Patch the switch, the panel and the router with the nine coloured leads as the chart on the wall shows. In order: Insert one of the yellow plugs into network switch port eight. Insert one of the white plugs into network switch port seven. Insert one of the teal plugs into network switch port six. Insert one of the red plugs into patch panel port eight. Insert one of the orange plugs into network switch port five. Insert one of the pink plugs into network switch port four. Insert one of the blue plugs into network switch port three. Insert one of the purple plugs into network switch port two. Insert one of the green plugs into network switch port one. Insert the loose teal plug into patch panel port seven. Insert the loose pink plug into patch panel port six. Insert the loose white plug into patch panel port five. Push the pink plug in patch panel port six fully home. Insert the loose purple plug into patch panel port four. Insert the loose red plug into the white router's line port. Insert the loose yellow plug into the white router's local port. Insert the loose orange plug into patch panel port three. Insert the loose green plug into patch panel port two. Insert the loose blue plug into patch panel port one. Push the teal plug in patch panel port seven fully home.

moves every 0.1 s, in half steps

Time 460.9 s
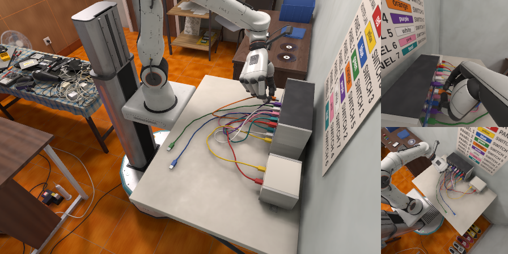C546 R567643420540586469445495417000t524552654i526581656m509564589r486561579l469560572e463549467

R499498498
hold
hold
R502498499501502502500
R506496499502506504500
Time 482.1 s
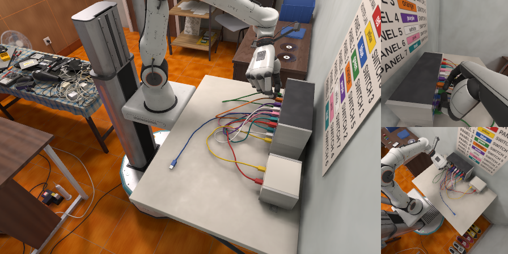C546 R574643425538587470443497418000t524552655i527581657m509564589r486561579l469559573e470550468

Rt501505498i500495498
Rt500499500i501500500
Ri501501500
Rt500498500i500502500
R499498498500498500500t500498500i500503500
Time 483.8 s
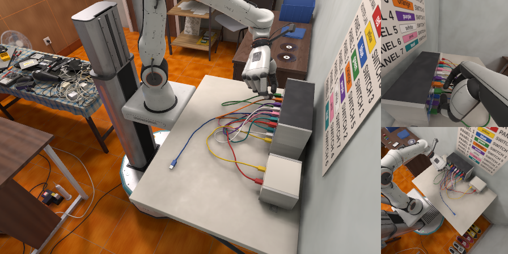C546 R570644426538587470443496418006t524547655i526587657m509563593r486560582l469557575e467549468

R497500499i498501500m500500509r500498509l501498507
Ri498500500m500500508r500498508
Rm500500507r500499506l501500505
Rm499500503r500500503
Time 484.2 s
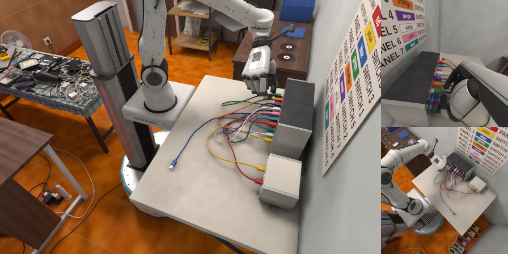C546 R570644426538587470443496418006t524547655i525587657m509562603r486557591l470555582e467549468

R497500499m499500502r500500503l500500502
Ri499499500l500500502
hold
Rm500500501
hold
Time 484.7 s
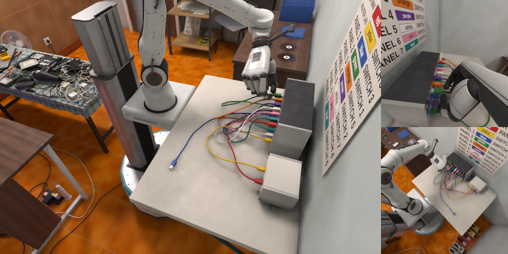C546 R570644426538587470443496418005t524547655i525586657m509562605r486558594l470555585e467549468

R498500501t500505500i500495500
R498502501i501495500
R497504499i501494500
Rt501504499i501494499
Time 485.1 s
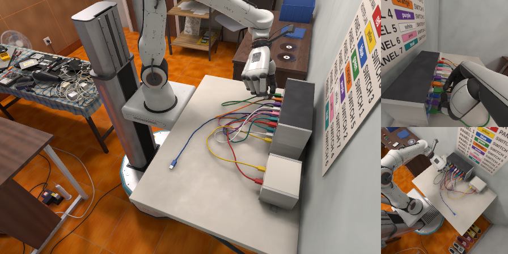C546 R570645426538587470443496418000t524552655i526582657m509562605r486558594l470555585e467549468

Rt500503499i500494499
R504496498t500503500i500494500
R507494497502502499500t500503500i501495500
R509494496t500500499i500498499
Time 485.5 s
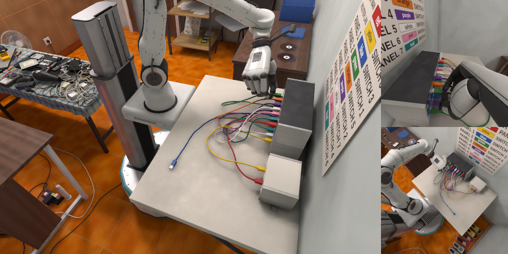C546 R570644426538588470442497418000t522555655i526578658m509561605r486558594l470555585e468550468

R511496495t502508496i502491495m500500498r500500497l501500498
R512496492t504514493i503486491m500500495r500500496l501501496
R514496491t505517492i503483490r500500496
R518498491m500500495r500500496l501501496
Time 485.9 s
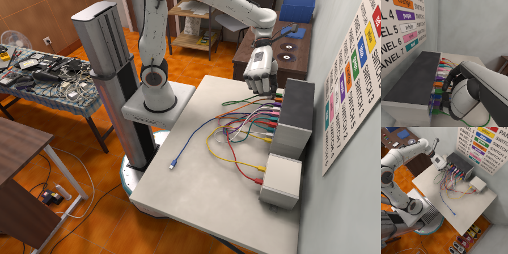C546 R572644425538588470442497418000t521555654i530578658m509562600r486558590l470556581e469550468

R521498492i501482489m500500496r500500496l501501496
R519498493m500500496r500500496
Rm500500496r500501496l500501497
Rm500500496r500501496l500501497
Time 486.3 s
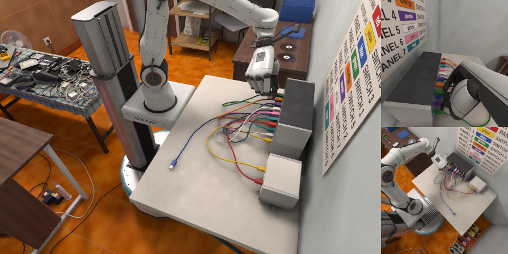C546 R573644425538588470442497419000t518556654i526577657m509562595r486558585l470558577e470550468

R509498496499498498500m500500496r499501496l500501497
Rm500500496r499501496l500501497
hold
Rm500501498r500501498l500501498
R507498497t508511494i503487492m500501501r500500501l500500501
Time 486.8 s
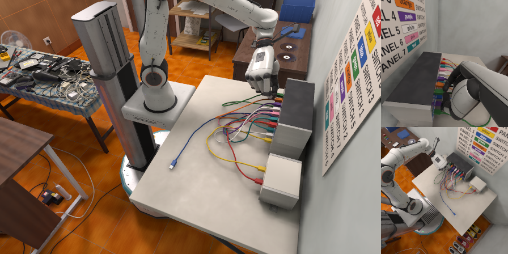C546 R573644425538587469442497419000t518556654i526578657m509562591r486559580l469559573e470550468

R502498499t507500498i501498496m500500506r500499506l501498505
R498498501t505491501i499508499m500500512r500498512l501497509
R495496504t505489502i498510500m500500513l500498505
R494488507t505489502i498511501m500500509l500499502
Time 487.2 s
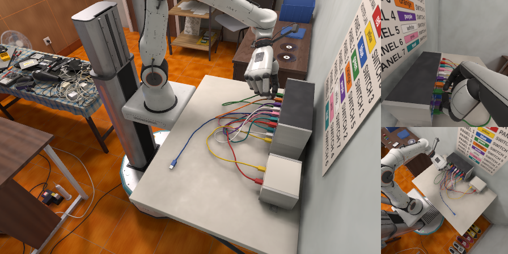C546 R572644425538587470442497418001t522551653i526584656m509562601r486557591l469556581e469550468

R493484508t504492502i499505501m500500503r500500503l500500502
R486470509t501499500i500501500m500500501
R481454511
R468436511500502500500l501500502
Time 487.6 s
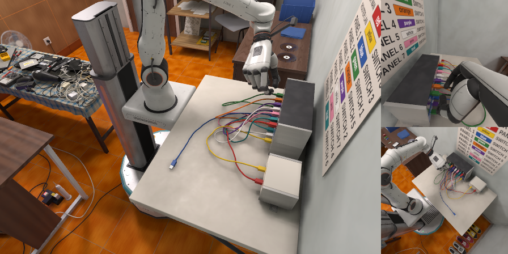C546 R570638427538587470442497418010t525544655i525588657m509562605r486557594l469556582e464549468

R452426507500508500500
R431438486500522500500t499501500
R411462460500540500500l500499501
R400482443500550500500
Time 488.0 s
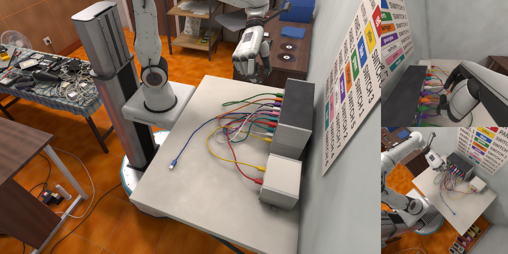C546 R555625424534587464430498428009t524545655i525588657m509562605r486557594l470556584e454548467

R397492436500556500500
R398502433498558501500
R399508431498558501500
R400514432498558501500
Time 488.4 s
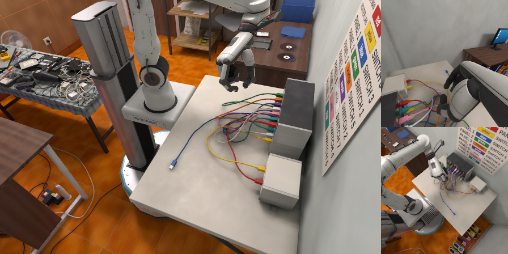C546 R532625410518587454407500462008t524546655i525588657m509562605r486557594l469555584e450548467

R401520431498556501500
R402530433496556502500
R403536435497556504500
R404542432499556503500
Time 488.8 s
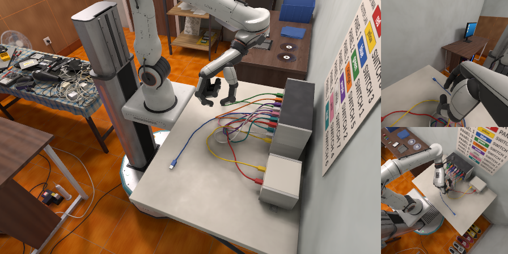C546 R510630395499587450400500502008t524546655i525588657m509562605r486557594l469555584e452548466

R405548434498554501500
R406554436496552502500
R412560440496550502500
R419572445498544501500
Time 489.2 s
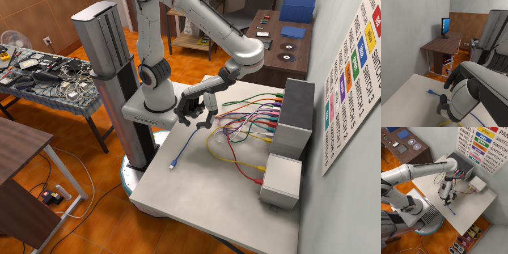C546 R490642382480586453409501540008t524546655i525588657m509562605r486557594l469555584e460549459

R426582451499540503500
R443582463499530503500
R464578475500520500500
R479564488499510498500
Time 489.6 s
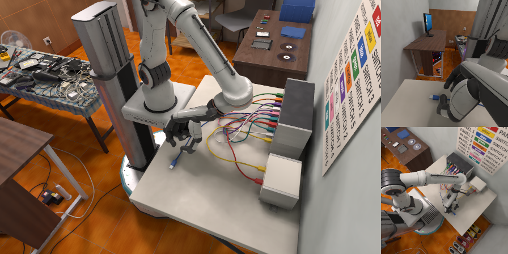C546 R477660373469586459421500561008t524546655i525588657m509562605r486557594l469555584e468552447

R489548494499504498500
R496526500
hold
hold
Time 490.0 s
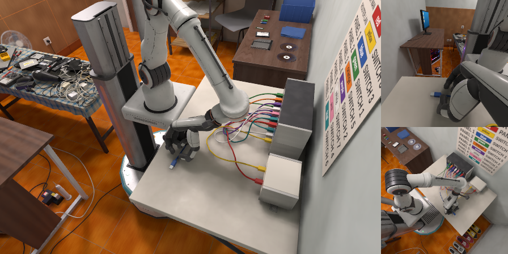C546 R476667372468586460422500563008t524546655i525588657m509562605r486557594l469555584e470553443

hold
R498498501500500500500
hold
R498502501t500500499
R497504499502498504500t501505498i501495498m500500498r500500498l501501499
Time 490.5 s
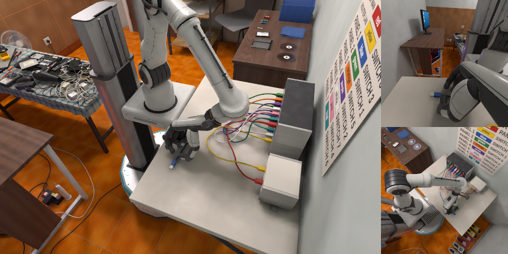C546 R475667373468586460422500562008t524546655i525588657m509562605r486557594l469555584e470553444

R496508495503496505500t500500499i500499500m499500500r500501500l501500500
R496508495504494505500t501505498i501494498m500500498r500501498l501500499
R494508496504496505500t500500501i500500501m500500502r500500501l500500501
R494508496502498504500t500503500i500497499m500500499r500500499l500500499
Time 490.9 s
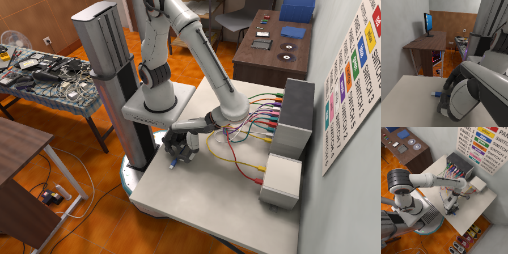C546 R474668372466586461420496560002t525550653i526584656m509562604r486557593l470555584e472554441

R496508495501498502500t499498501i499502501m500500502r500500501l500500501
R496508495501496502500
R496508495t500498501
R496508497501498502500
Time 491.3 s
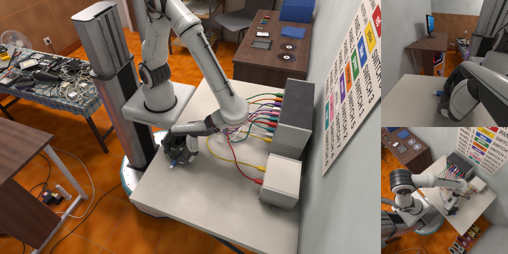C546 R474670370466585461419494558005t524548654i525586656m509562605r486557594l470555585e473555440

R496508497
R496508495
R496506497
R497502499
